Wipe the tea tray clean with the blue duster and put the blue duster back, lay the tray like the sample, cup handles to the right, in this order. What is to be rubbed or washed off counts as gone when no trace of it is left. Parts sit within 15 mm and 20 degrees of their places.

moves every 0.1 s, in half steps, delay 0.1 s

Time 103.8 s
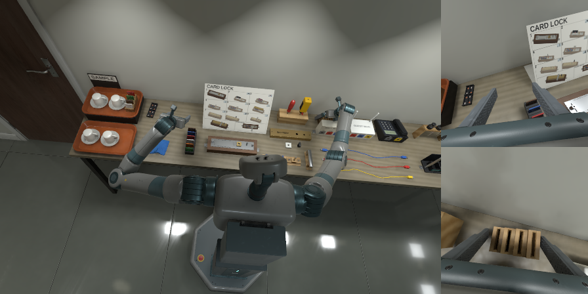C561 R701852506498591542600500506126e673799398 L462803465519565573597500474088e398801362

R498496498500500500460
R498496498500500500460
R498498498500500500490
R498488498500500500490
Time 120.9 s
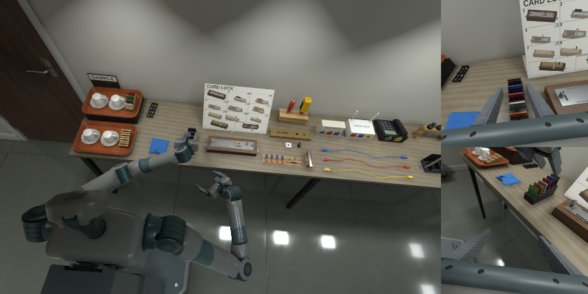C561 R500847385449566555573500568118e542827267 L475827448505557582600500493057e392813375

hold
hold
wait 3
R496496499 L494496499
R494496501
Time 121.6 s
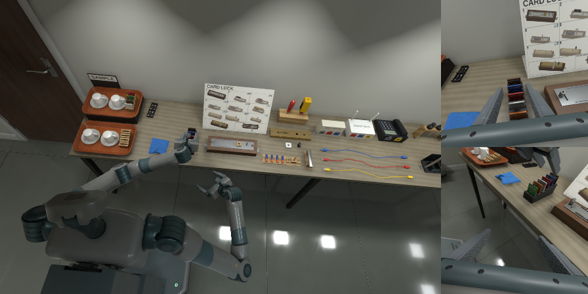C561 R500847385449566555574500568118e542827266 L475827448506557582600500493057e392813375

L492496499
hold
hold
R498498498
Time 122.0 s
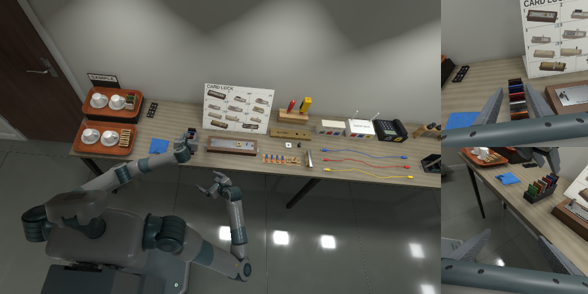C561 R500847385449566555574500568118e542827267 L474827448506557582600500493057e391814375

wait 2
L499516506
L498532514500498500500
L499546520
L499548522
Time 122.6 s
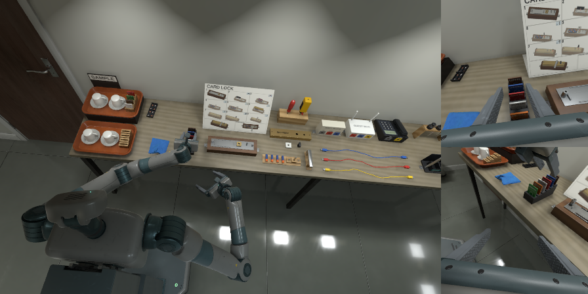C561 R500847385449566555574500568118e542827267 L474831450505557582600500494057e391814374

L499544520
L498536516
L499522510
hold
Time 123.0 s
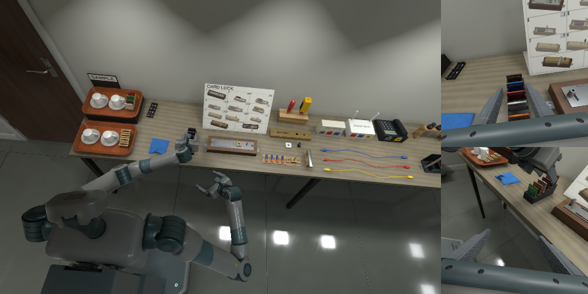C561 R500847385449566555574500568118e542827267 L474837453505557582600500494057e391815374

hold
hold
hold
L498498498500500500497
L498498498500500500496
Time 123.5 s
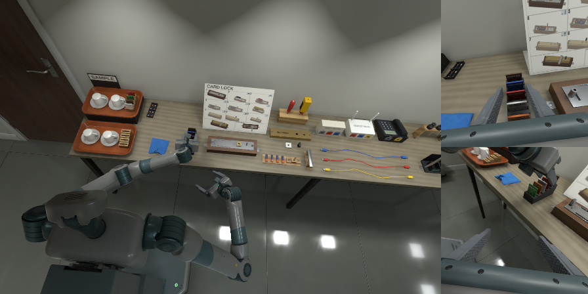C561 R500847385449566555574500568118e542827267 L474838453505557582600500494056e391815374

hold
L498498498500500500497
hold
L496496497500500500497
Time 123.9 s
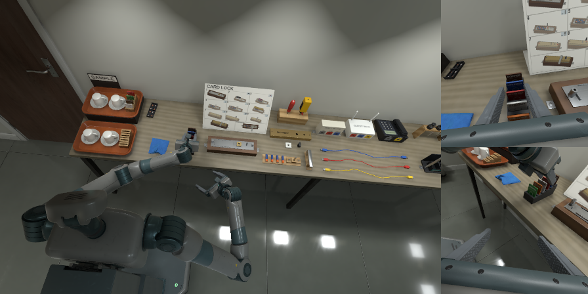C561 R500847385449566555574500568118e542827267 L474838453505557582600500494050e391815374

hold
L496496497500500498497
hold
hold
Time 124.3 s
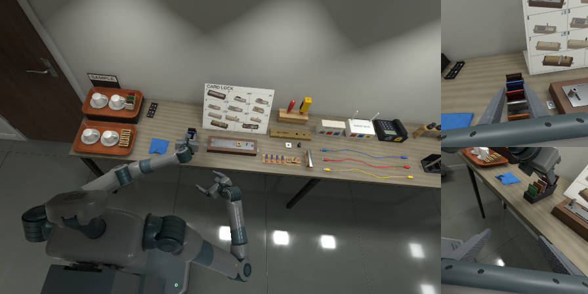C561 R500847385449566555574500568118e542827267 L474838453505557582600500494045e391815374

L498486500500500500500
L498466500
L498448500
L494438497
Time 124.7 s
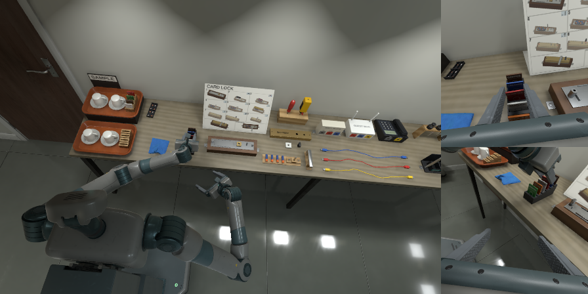C561 R500847385449566555574500568118e542827267 L474835453505557582600500494045e391814375

L480440497
L460448499
L429454501500502500500
L399458503
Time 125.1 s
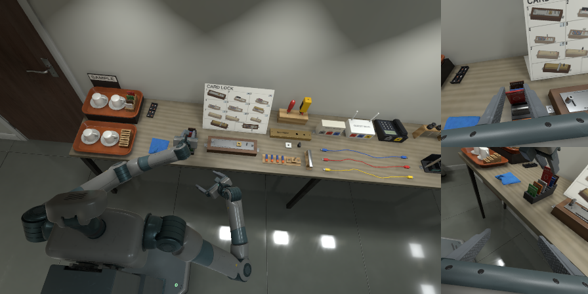C561 R500847385449566555574500568118e542827267 L471827453505557582600500494045e387813378

L372462503
L358468504
L354474503
L352478505e376524508
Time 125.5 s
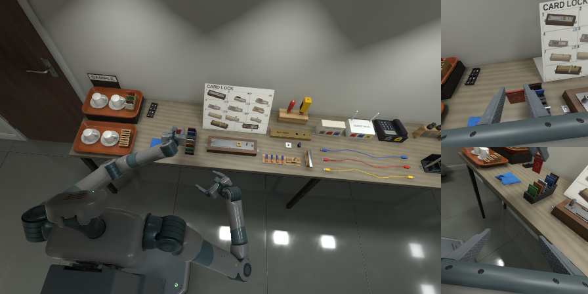C561 R499847385449566555573500568118e542827267 L452821454506557582600500492045e369816381

L350482505e375522502
L350486507500500502500e371518497
L350488507e370514493
L350492509e368510489
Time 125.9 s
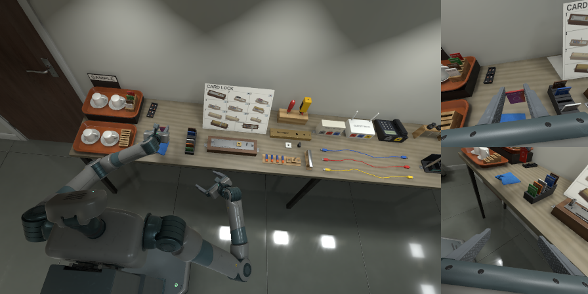C561 R500847385449566555574500568118e542827267 L430819455507557582600500492045e349819381

L350494507500500500500e367508483
L350496508e368504477
L349500510e367500468
L349506510e368498462
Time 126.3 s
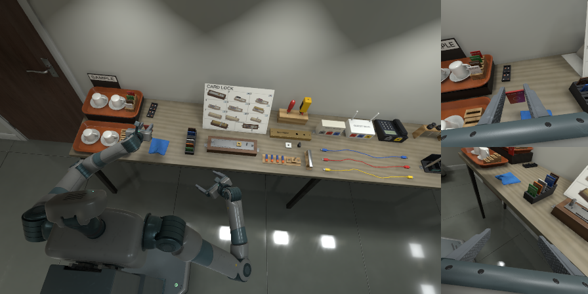C561 R499847385449566555574500568118e542827267 L406818457507557582600500492045e328820378

L353510511e373494457
L359514512500498500500
L377520512500496500500
L406522512
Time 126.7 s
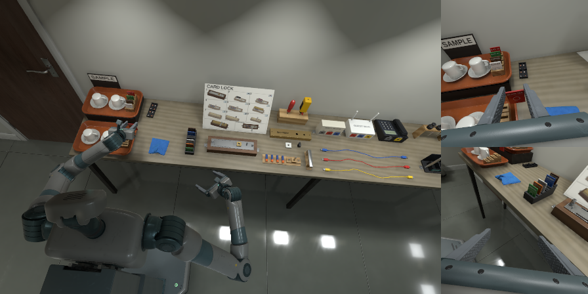C561 R499847385449566555574500568118e542827267 L384820459507557582600500492045e309819371

L438520508
L467512504
L484506500
hold
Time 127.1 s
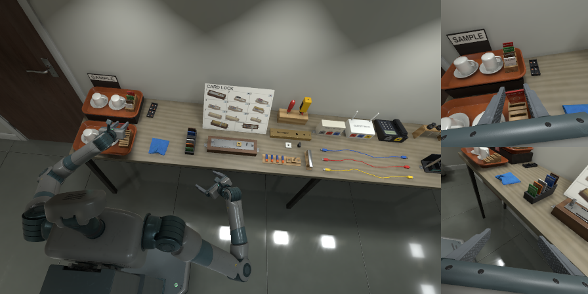C561 R499847385449566555574500568118e542827267 L374823460505557582600500493045e303819368

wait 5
L500500498
hold
hold
L500508498505500505500
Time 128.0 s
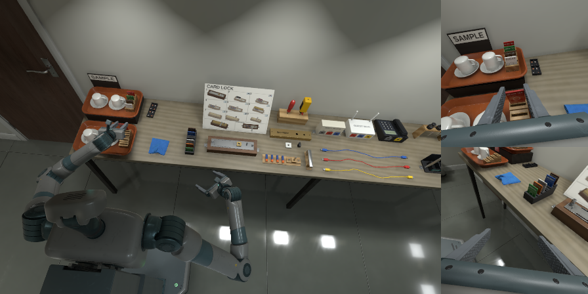C561 R499847385449566555574500568118e542827267 L374824460505558582600500494045e303819368

L500516498511500509500
L500526498511500509500
L500530498
L498532498
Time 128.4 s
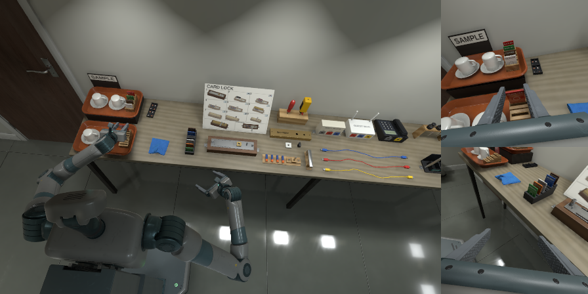C561 R499847385449566555574500568118e542827267 L374827460503554584600504494045e303821366

L498534498502500500500
L498532498
L498528498
L498518498
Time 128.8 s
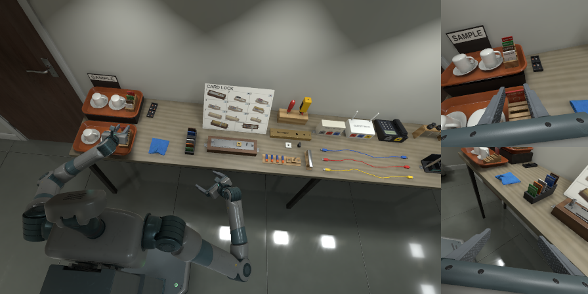C561 R499847385449566555574500568118e542827267 L374832460503553585600505494045e302823363

L498510498
hold
hold
hold
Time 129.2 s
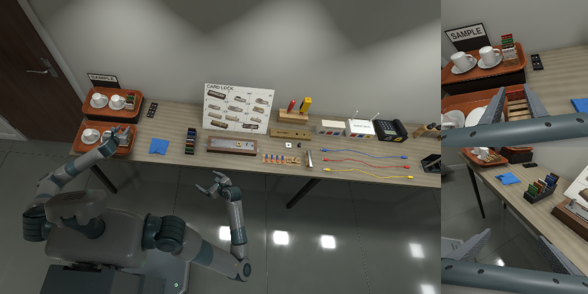C561 R499847385449566555574500568118e542827267 L374834460503553585600505494045e302824363

L498498500500500500512
hold
hold
L498498498
L499496496
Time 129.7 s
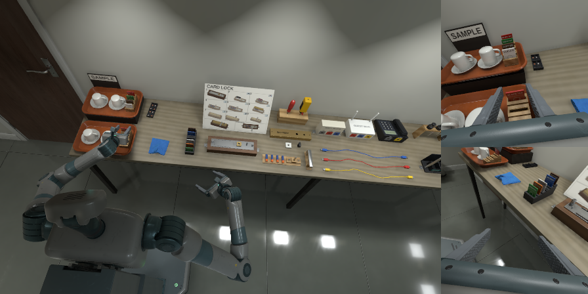C561 R499847385449566555574500568118e542827267 L374834460503553585600505494057e302824363

L499482490
L502466482e505498507
L515456478
L536458474
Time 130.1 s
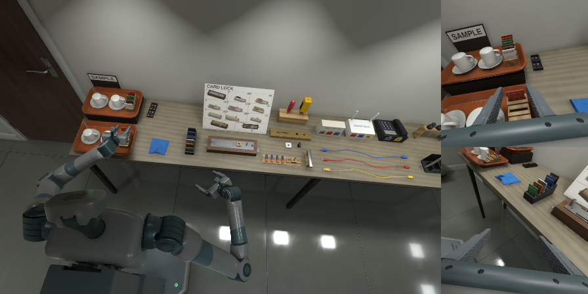C561 R499847385449566555574500568118e542827267 L375831459503553585600505494057e303823364

L566458472498498498500
L597460468
L618460463
L630466459498500498500e627510543
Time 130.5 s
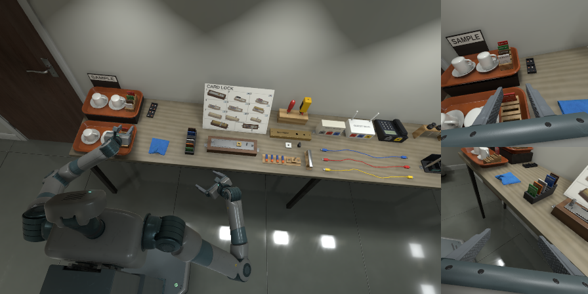C561 R499847385449566555574500568118e542827267 L385825455503554584600504494057e314824369

L634470459498500498500e634508538
L639478458e637506532
L639484458e638502526
L641488458498500500500e637500518
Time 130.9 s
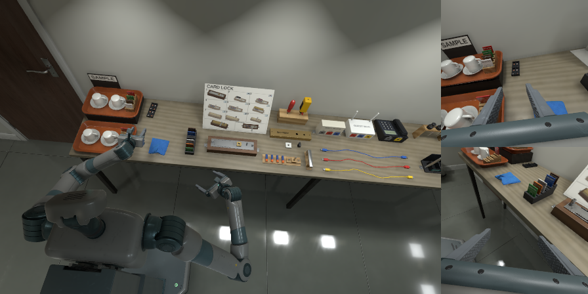C561 R500847385449566555574500568118e542827267 L406821449503555584600503495057e335825375

L639496458498500498500e636500510
L638500460e633498503
L638508460498500498500e628498495
L638514460
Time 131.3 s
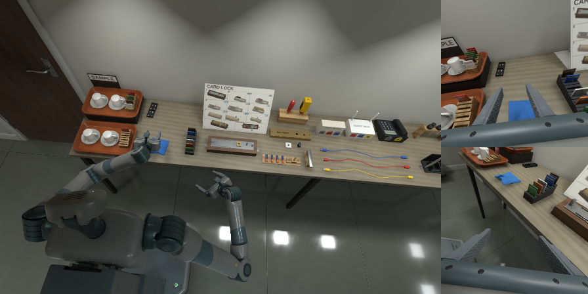C561 R500847385449566555574500568118e542827267 L428821443503555583600502495057e356825376

L638522460498502498500
L638530460498502498500
L634538461
L630546465498502498500
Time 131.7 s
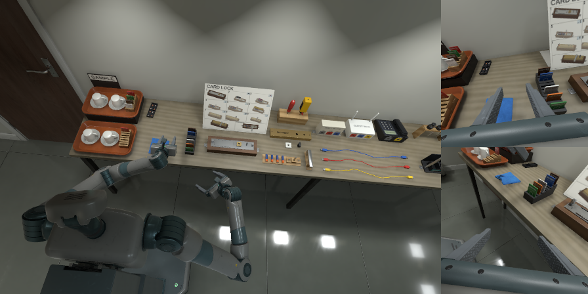C561 R500847385449566555574500568118e542827267 L450824437503556583600502495057e374824373

L619552469498502498500
L602556473
L575552486498502498500
L547550496
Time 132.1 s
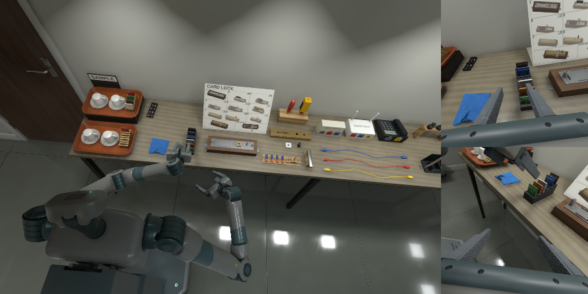C561 R500847385449566555574500568118e542827267 L469833432504557582600501494057e388824368

L522542505
L507536509
L501524508
L499512504500500498500
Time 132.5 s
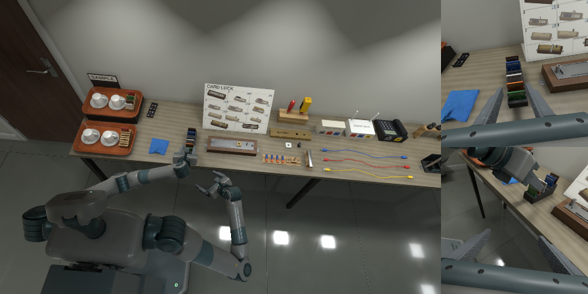C561 R499847385449566555574500568118e542827267 L473840433505557582600501494057e389824366

hold
hold
hold
hold
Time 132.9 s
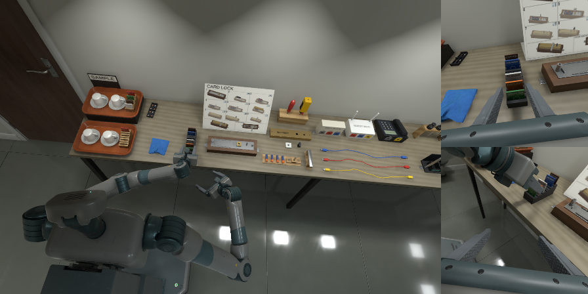C561 R500847385449566555574500568118e542827267 L473841434505557582600500494057e389825366

hold
hold
L496496499
hold
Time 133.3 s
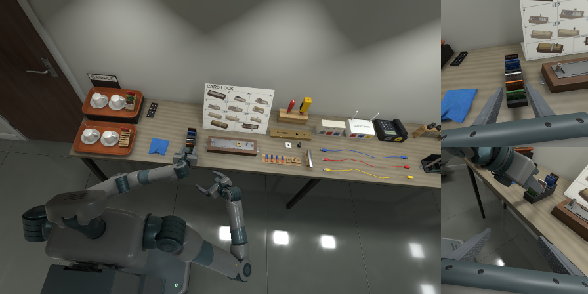C561 R500847385449566555574500568118e542827267 L473841434505557582600500494057e389825366

hold
hold
hold
hold
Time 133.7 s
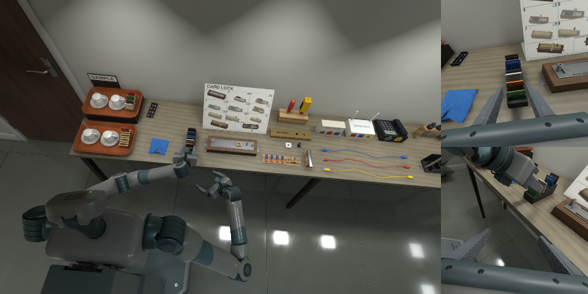C561 R500847385449566555574500568118e542827267 L473841434505557582600500494057e389825366

L498498498500500500497
L498498498500500500496
hold
L498498498500500500497
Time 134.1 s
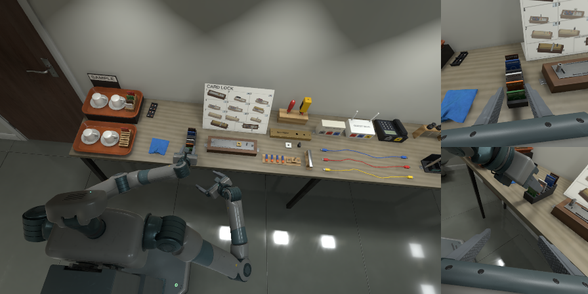C561 R500847385449566555574500568118e542827267 L473841434505557582600500494053e389825366

hold
L498498500500500500497
hold
L498496500500500500497
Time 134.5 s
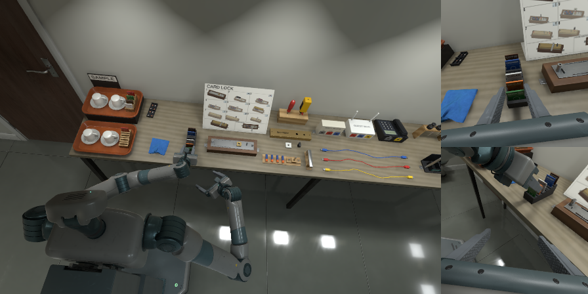C561 R500847385449566555574500568118e542827267 L473841434505557582600500494047e389825366

hold
hold
L496490497
L496472497
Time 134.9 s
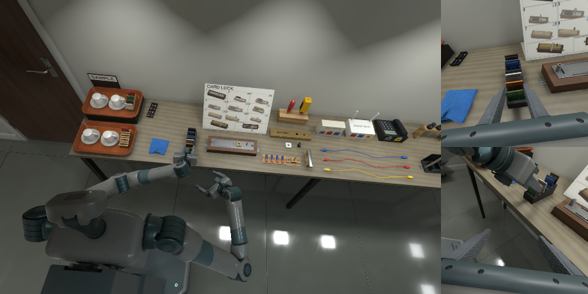C561 R500847385449566555574500568118e542827267 L473841434505557582600500494045e389824366

L496452497
L492442499500504500500e504486513
L482442502500506500500
L455448506500510500500
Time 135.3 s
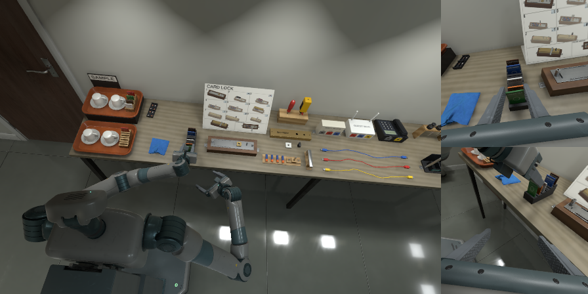C561 R500847385449566555574500568118e542827267 L472833434506558582600500492045e389823368

L424452512500512500500
L393456516500512500500
L372458522500510500500
L362462522502508500500
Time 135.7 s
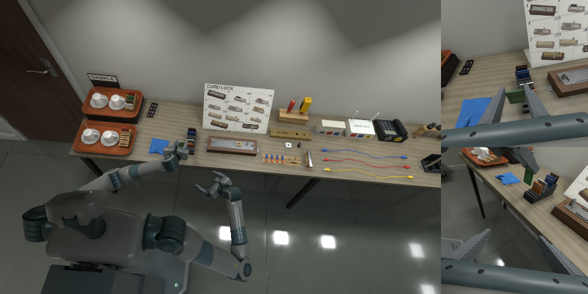C561 R499847385449566555573500568118e542827267 L459826436511558581599500486045e375824373

L358466524e374510520
L355472525e373508514
L353478525500502500500e374506506
L351482527e371502501
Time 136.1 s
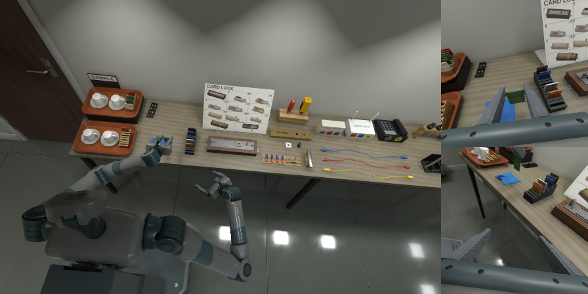C561 R500847385449566555574500568118e542827267 L437822441514557581599500484045e355825376

L351484527e369500497
L351488529500498500500e370496491
L351490529e371492485
L351494529500496500500e372490479
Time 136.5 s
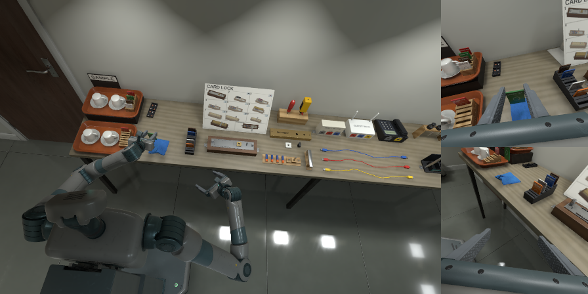C561 R499847385449566555574500568118e542827267 L414820445514557581599500484045e334825375

L351500529500494500500e373488471
L351504529500492500500e377488466
L355510529502490502500e384486461
L365514527502490502500e397488458
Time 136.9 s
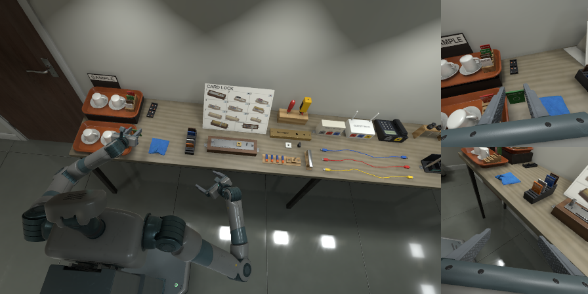C561 R499847385449566555574500568118e542827267 L391821450511557581599500487045e314824370

L382520523500490500500e415492459
L411522519500488500500
L440522512500490500500
L467514506
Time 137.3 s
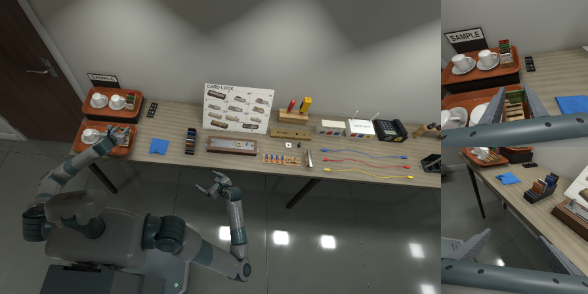C561 R499847385449566555574500568118e542827267 L375824453506558582600500492045e303823364

hold
hold
hold
hold
hold
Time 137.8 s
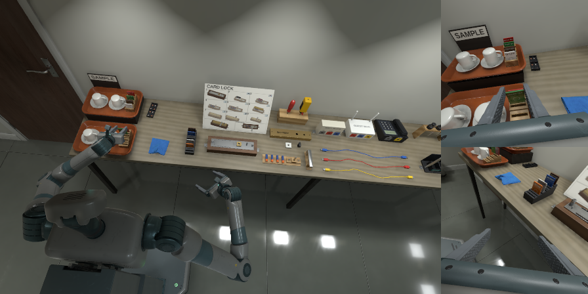C561 R499847385449566555574500568118e542827267 L374825454505557582600500494045e302823363

hold
L498500498
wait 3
L500508498505500505500
L500516498511500508500
L500526498511500509500
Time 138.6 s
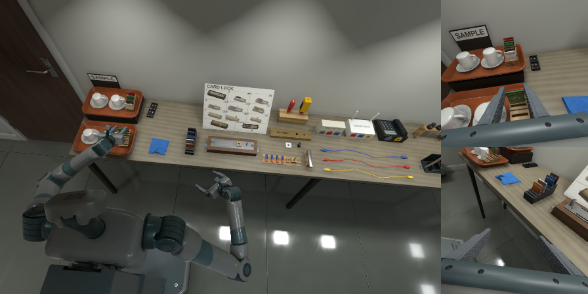C561 R499847385449566555574500568118e542827267 L374827454504556583600502494045e302824362

L500530498
L500534498
L498534498
L498534498
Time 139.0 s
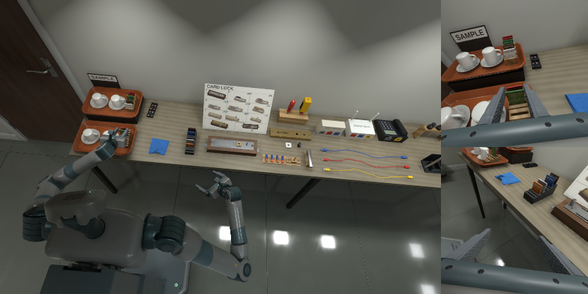C561 R499847385449566555574500568118e542827267 L374832454502553585600505494045e302826360

L498528500
hold
L498510498
hold
